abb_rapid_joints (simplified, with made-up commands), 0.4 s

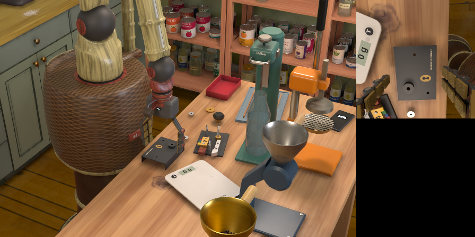R joints 5 -1 48 118 0 15 -110, 372 -28 45, 1 0 -100, -96 -26 -1, 108. Torso joints 262. Camera 1482 -1096 1116, -59 61 -53, 72 70 -1
MoveAbsJ [4.8,-0.8,47.8,117.8,-0.2,14.6,-109.9], v10, fine, tool0;
g_MoveTo 108.1;
Set_torso [262.4];

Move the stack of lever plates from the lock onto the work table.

MoveAbsJ [-2.4,-2.5,43.6,117.1,0.3,21.5,-109.3], v150, fine, tool0;
g_MoveTo 68.1;
